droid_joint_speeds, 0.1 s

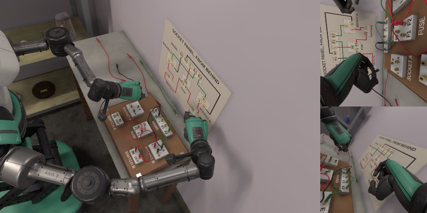R joints 104 50 -81 37 154 -81 -81, 671 -349 169, 24 52 -82, 35 74 58, 5, tips 17 32 106, 18 62 108, 6 43 74, -10 40 66, -22 39 60. L joints 105 -1 -85 87 34 -95 32, 579 -100 126, 43 55 -72, -81 58 -4, 0, tips 18 -37 106, 19 -54 108, 7 -45 63, -10 -43 56, -22 -41 51. Torso joints 151. Base. Camera 312 -644 900, 35 46 -82, 87 -48 10

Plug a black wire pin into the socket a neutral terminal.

[0.00, -0.01, 0.00, -0.02, 0.00, -0.01, -0.01, 0.94, 0.000, 0.000, 0.000, 0.000, 0.000, 0.000, 0.000, 0.000, 0.000, 0.000, 0.000, 0.000, 0.000, 0.000, 0.000, -0.07, -0.17, -0.28, -0.09, -0.21, 0.11, -0.09, 1.00, 0.000, 0.000, 0.000, 0.000, 0.000, 0.000, 0.000, 0.000, 0.000, 0.000, 0.000, 0.000, 0.000, 0.000, 0.000, 0.000, 0.000, 0.000, 0.00]
